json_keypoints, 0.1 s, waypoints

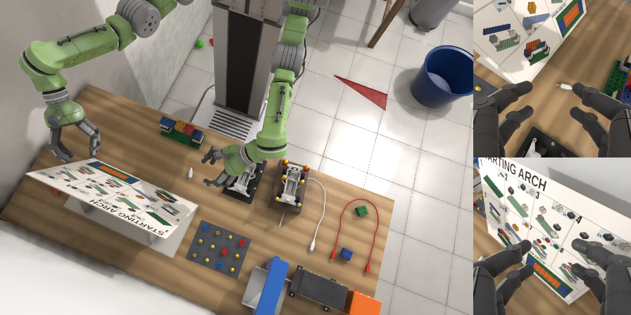R 642 -232 255, 55 42 -72, 60 -80 0, 50, tips 18 -33 147, 18 33 147, -18 33 147, -18 -33 147. L 524 106 143, 32 -59 -74, -87 -49 1, 50, tips 18 33 146, 18 -33 147, -18 -33 147, -18 33 147. Base. Camera 784 248 1088, -33 -8 -94, -36 93 5
{"right": {"points": [575.9, -282.2, 341.5, 621.4, -204.3, 255.0, 663.4, -260.2, 255.0], "thumb": [18.4, -33.2, 146.8], "index": [18.4, 32.8, 146.8], "middle": [-18.4, 33.0, 146.6], "ring": [-18.4, -33.0, 146.6]}, "left": {"points": [484.9, 176.9, 231.6, 493.5, 88.8, 143.4, 554.1, 122.8, 142.8], "thumb": [18.3, 32.6, 146.2], "index": [18.4, -32.9, 147.1], "middle": [-18.4, -33.1, 147.1], "ring": [-18.4, 33.0, 146.9]}, "base": [0.0, 0.0, 0.000]}

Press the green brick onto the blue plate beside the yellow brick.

{"right": {"points": [577.0, -282.4, 340.5, 622.4, -204.5, 254.0, 664.5, -260.3, 254.0], "thumb": [18.4, -32.7, 146.7], "index": [18.4, 32.4, 146.8], "middle": [-18.4, 33.1, 146.5], "ring": [-18.4, -32.4, 146.4]}, "left": {"points": [527.8, 259.9, 231.5, 567.5, 180.0, 144.0, 612.9, 233.7, 143.8], "index": [18.4, -33.0, 147.0], "middle": [-18.4, -33.4, 146.9], "ring": [-18.4, 32.7, 146.1]}, "base": [-0.5, 0.1, 0.000]}
